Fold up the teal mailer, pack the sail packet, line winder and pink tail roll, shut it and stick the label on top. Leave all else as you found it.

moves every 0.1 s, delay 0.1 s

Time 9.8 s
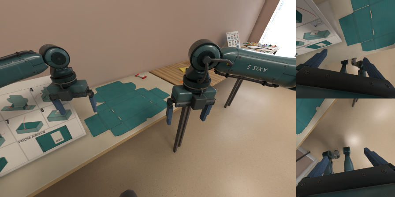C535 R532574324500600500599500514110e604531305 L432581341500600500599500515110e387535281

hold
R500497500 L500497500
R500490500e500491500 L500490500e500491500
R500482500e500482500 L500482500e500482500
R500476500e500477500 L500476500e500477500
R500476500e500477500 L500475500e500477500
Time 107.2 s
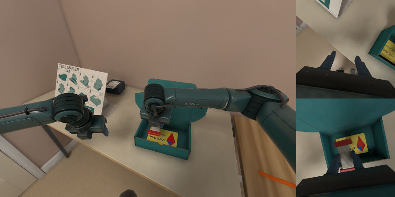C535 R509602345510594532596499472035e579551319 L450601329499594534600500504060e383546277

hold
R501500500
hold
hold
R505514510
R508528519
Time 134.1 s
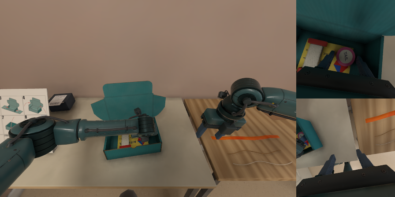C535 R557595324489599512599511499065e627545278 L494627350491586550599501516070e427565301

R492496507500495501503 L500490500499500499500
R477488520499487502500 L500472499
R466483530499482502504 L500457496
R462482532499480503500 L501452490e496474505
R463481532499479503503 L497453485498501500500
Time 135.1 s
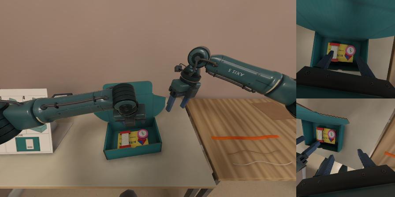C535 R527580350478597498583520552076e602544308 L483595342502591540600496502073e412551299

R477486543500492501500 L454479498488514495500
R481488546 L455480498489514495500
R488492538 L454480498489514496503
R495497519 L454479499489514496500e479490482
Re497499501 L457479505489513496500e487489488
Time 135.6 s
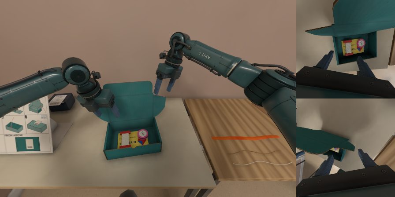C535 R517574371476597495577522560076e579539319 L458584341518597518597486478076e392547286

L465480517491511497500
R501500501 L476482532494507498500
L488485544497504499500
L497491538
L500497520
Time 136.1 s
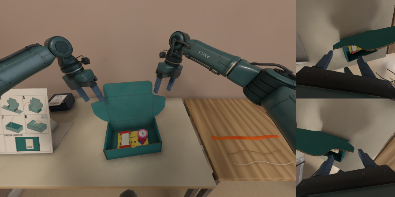C535 R517574371476597496577521560076e578539319 L444574355525597503592477467076e394542288

hold
hold
hold
hold
R497514500500500500495 L497515502500500500495
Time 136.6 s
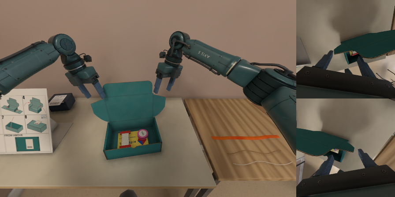C535 R517574371476597496577521560076e578539319 L444574358524597504592478467076e398541291

R494527499500501500481 L494529503500500500481
R495533499 L494535502
R499528499500500500481 L498529500501500500481
R501518499 L500518500
R500508499501501500486 L500508500500499501486
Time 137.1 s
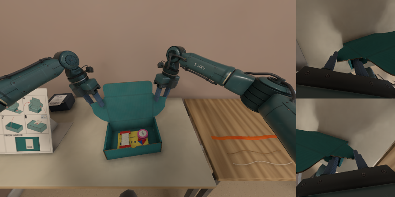C535 R516587371477597496577521560045e579545319 L443588358524597504592478467044e396547290

R500502497502504500500e508497498 L500502497501496501500e495497496
R501500493503508499491 L502501493502492502492
R501500492503511498500 L502500492503489503500
R500500492503512498494 L502500492502488503494
R500500492502513498500 L503500492501487503500
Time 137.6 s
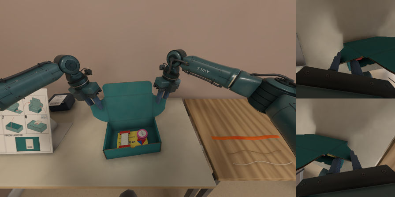C535 R516588368478598503584517551025e583544318 L443589356520597510596483477026e393547287

R499500492502515498494 L504500492501486503494
R498500492502515497500 L505500493501485503500
R498500492501515496495 L505500493500485503496
R496500491500516497500 L506499493500484503500
R495500492500517497494 L507500494499483504494
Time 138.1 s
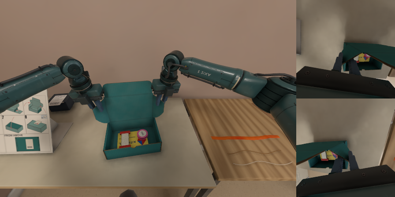C535 R515588363485598511595512528018e585543317 L446589352512598515599488502018e391547286

R494500492500516497500 L508500495499484503500
R494500493500516496494 L508500496498484503494
R493500494499516496500 L509500496498484503500
R492500495499515497493 L510500497498485503493
R489501495499508495494 L512500499497493504494
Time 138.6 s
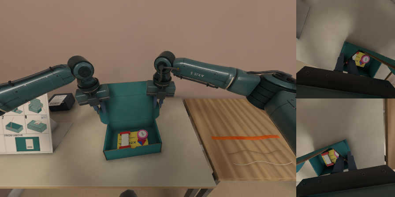C535 R511587360493599514600507502013e581542319 L450589350503599515596493528012e395546289

R489501496499500494495 L511501500497500505495e515493511
R494502494502495496500 L508502497501504504500
R501504492507495500500 L502504492507505502500
R504507488513496502500 L501507487513504503500
R504511485519497502500 L501510484518503504500
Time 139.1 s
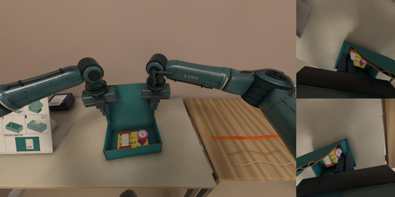C535 R508588356498598521600501502003e577541320 L455589347495598521596499528003e398544291

R504514483522498503500 L501514482522502504500
R504517482523498503500 L501517482523502504500
R504519482522498503500 L501520482522502504500
R504520484520498503500 L501522484519502505500
R503522486518498502500 L501524486517502504500
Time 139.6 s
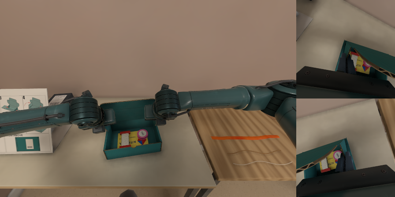C535 R509596347492581558600504508003e588545316 L456597338490581558597496523003e389550284

R503523488516498501500 L500525488515502504500e499518495
R502524491515499501500 L499526490514502504500e501518496
R502523493514499501500e490504504 L499526492513501504500
R502516496508499500500e490491506 L499519495507500502500
R501506499 L499509499501500501500
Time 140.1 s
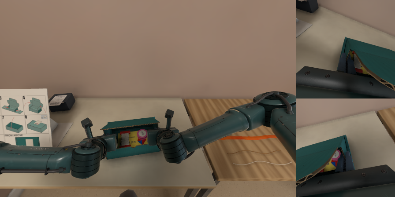C535 R511608342488560579599502513003e587554315 L456608332488559580598497518003e389560281

hold
L499504500
R500500501
R500496502496501500500 L499500501494499499500
R500492503494500499517 L499495502492500499517
R500491503494500499500 L499495502493500499500
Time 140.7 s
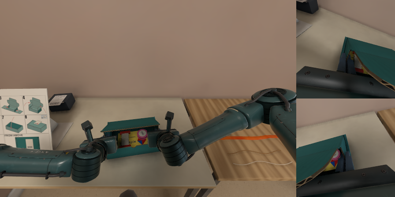C535 R511608342488561578599502513003e586551316 L456608332487560579598497518003e389560281

R500493501496500500527 L500494502495500499522
R500492500496500499500 L500492501495500500500
R501489497495499498500 L500488499494501500500
R502484492495499498500 L501484492494501500500
R503483485494499499500 L502483484494501500500
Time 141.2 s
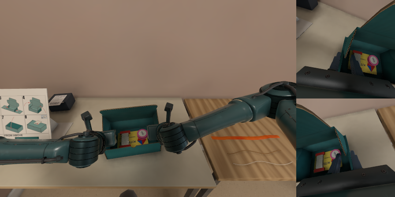C535 R511603342489568573599502513030e588546316 L456604333488568573598498518030e388556281

R503488479494500499500 L503487479494500500500
R503494477493502500488 L500495479493502499489e495492496
R501491476488509504500 L484497485490511499500e473485471
R501486476483518508480 L465496494487522500485e454478442
R498483476480522509500 L459494502486528500500
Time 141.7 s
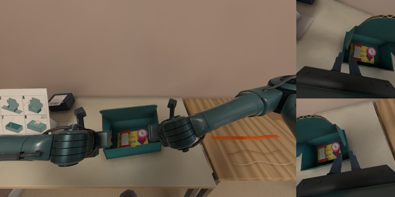C535 R512596331491578562600505508019e589541315 L454598323494578563599500510019e383551276

R496483478480523509490 L463495509487529500500
R491485482481525509500 L475498524487529501500
R485487485483527509500 L484500538488529502500
R477491491486528507500 L492502545488528503500
R470493496488530506500 L494503546489528504491
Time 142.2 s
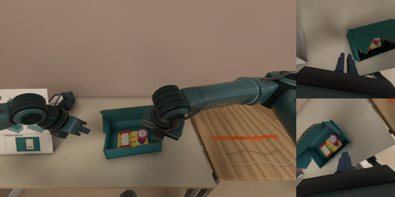C535 R508588320497594534591517461000e583540318 L438597333519590538592497460009e372543260

R465495499489530504500 L495503545489527504500
R465495500490530504500 L495504544490527504500
R464495500490530504500e464499505 L504506543493529505500
R464495500490531504500e465499503 L514511540497531505500
R462494500490531504500e465500501 L526515535502532505500
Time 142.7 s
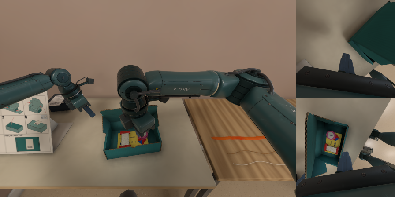C535 R491585319503599514555510417000e563540322 L436599356525596509561491421000e389544284

R463495500491530504500 L534519529506531505500
R474496500494521503500 L541521521506525504500e542508523
R490498500 L543520513504516503500
R499500500500501501500 L545521505503508502500
L545521500
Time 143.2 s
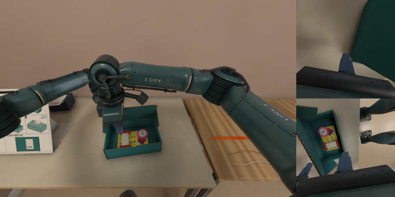C535 R476582319501600500515499401000e549540322 L455608370521598502518499402000e413548300

R500500500 L531513499
L513505499
hold
hold
hold
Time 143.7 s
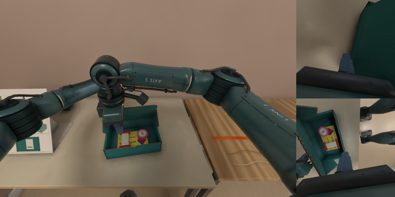C535 R476582319500600500515500401000e550540322 L468613370521598503515500401000e421551302

hold
R492513518 L502506495
R486525533 L504511489
R490526524 L504513489
R497519502 L502510491
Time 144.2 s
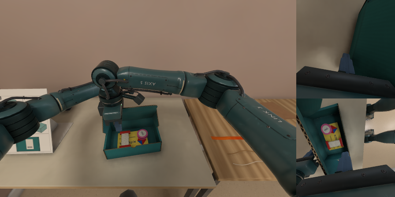C535 R473589327501600500515499401000e547542322 L469616367521598504516500401000e419552301

R503521485 L501506495
R504526477 L501504497
R504527480
R503524486500500500500
R501520500505500501500
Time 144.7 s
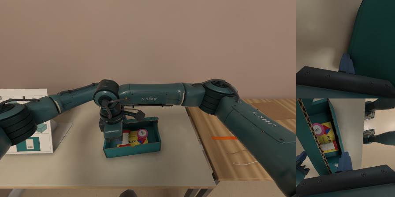C535 R473600319500600501516501401000e548548322 L469618366521598505516501401000e417553301

R499519513510500502500
R498520521514501502500
R498521522515501502500
R498520520516500503500
R498518519518500503500
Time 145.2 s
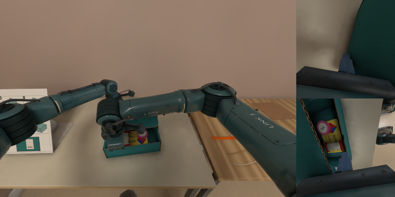C535 R473608325496597525515526404000e549550322 L470618366521598505516501401000e417553301

R497517523520500504500
R496517528522500504500
R496514530524500504500
R496512529523500504500
R497510523515500503500
